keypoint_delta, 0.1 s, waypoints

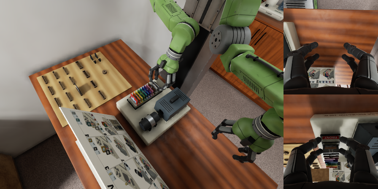R 123 526 416, -23 95 -19, 62 0 -78, 47, tips 19 -31 147, 18 31 147, -18 31 147, -18 -32 146. L 339 472 123, 0 100 0, 62 0 -78, 67, tips 18 41 146, 18 -41 146, -18 -41 146, -18 41 146. Base. Camera 623, 7 83 55, 100 -8 0

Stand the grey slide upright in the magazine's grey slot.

R500494500492500508507500490t500494500i500506500m500506499r500495500 L499500500504500496498500503t500500500i500499500m500499500r500500500 B500500500
